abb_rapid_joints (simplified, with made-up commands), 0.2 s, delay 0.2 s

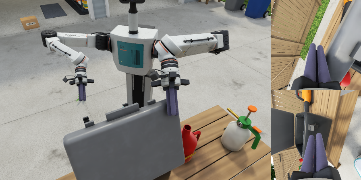R joints 111 71 74 140 34 57 72, 575 -141 355, 75 38 -54, 19 -91 -37, 9. L joints 141 53 61 95 49 85 0, 742 371 591, 77 27 -58, -6 -87 -48, 8. Torso joints 760. Camera 1172 374 1056, -71 -23 -66, -30 95 -1
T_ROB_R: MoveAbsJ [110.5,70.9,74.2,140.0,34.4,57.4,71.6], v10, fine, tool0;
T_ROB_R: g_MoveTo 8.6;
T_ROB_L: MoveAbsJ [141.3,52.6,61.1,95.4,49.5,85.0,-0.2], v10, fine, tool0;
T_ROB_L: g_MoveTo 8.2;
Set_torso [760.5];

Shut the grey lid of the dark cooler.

T_ROB_R: MoveAbsJ [107.3,69.0,73.1,138.9,27.6,57.1,77.4], v80, fine, tool0;
T_ROB_R: g_MoveTo 0.0;
T_ROB_L: MoveAbsJ [141.5,54.5,62.4,108.0,48.9,84.4,6.4], v300, fine, tool0;
T_ROB_L: g_MoveTo 0.0;
